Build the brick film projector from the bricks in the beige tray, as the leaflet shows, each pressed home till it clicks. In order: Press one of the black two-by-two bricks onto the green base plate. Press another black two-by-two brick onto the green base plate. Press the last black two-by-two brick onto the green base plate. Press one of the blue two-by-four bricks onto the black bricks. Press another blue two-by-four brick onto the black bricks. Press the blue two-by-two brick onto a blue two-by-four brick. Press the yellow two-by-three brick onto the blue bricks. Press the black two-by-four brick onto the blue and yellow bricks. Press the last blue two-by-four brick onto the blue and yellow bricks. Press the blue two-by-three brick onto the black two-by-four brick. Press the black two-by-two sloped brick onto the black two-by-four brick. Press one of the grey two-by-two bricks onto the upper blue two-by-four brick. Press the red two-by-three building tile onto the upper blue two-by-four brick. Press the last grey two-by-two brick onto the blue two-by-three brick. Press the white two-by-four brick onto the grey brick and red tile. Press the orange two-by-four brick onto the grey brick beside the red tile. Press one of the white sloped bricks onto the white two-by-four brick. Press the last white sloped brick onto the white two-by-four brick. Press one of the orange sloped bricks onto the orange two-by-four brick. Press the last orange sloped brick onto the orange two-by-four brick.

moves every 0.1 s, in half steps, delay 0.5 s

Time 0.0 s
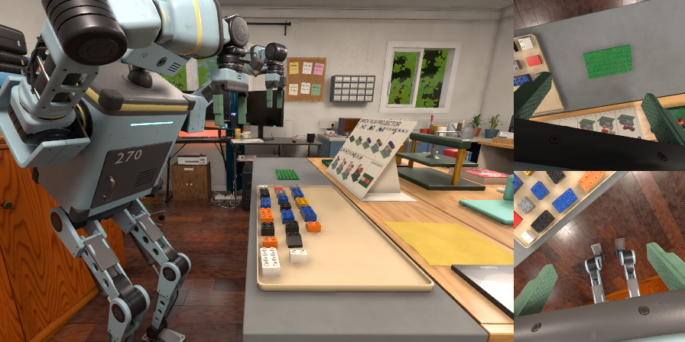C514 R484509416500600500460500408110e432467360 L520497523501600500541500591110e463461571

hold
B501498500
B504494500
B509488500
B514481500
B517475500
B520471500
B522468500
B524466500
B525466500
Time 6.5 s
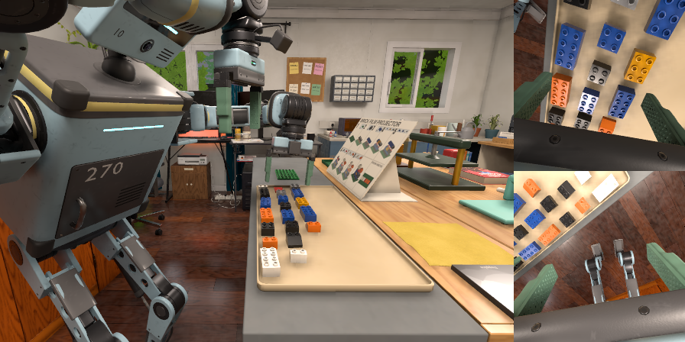C514 R494509367500600500460500408110e441466311 L524552421494599491600507504110e507504501

L500498497505504497500
hold
hold
hold
hold
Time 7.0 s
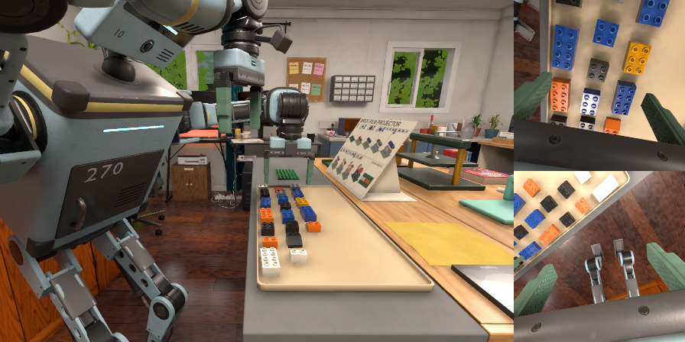C514 R494509367500600500460500408110e441467311 L524551420499600499600501498110e509498496

hold
L498512499500500500460
L498524499500500500460
L496538499500500500460
L496544499498500499460
L496538499498500499465e500512503
L498526499e500502500
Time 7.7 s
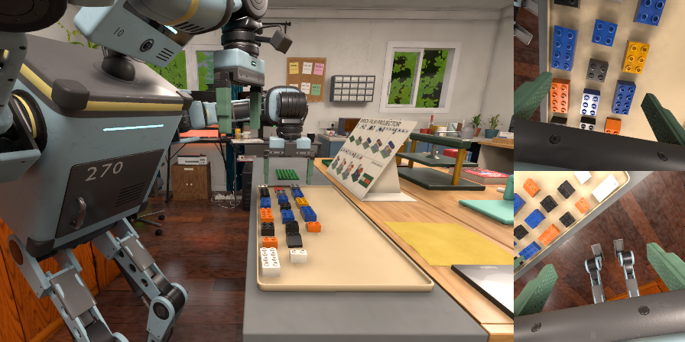C514 R494509367500600500460500408110e441466311 L524551419500600500600500496110e509498495

L498512499e500500500
hold
hold
hold
hold
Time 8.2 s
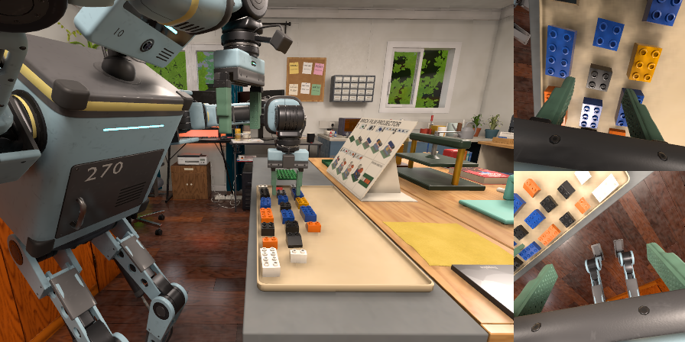C514 R494510367500600500460500408110e441467311 L523561419500600500600500497045e510501495

hold
L500514500
L500528500
L500534500
L500530500
L500522500
L500512500500498503500
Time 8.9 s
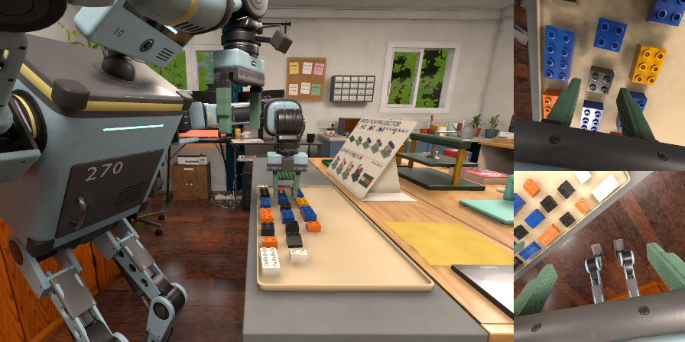C514 R494509367500600500460500408110e441466311 L523562419501600500600499497045e510502495

hold
L500502500500500500500
hold
L500500500500500500460
L500500500500500500460
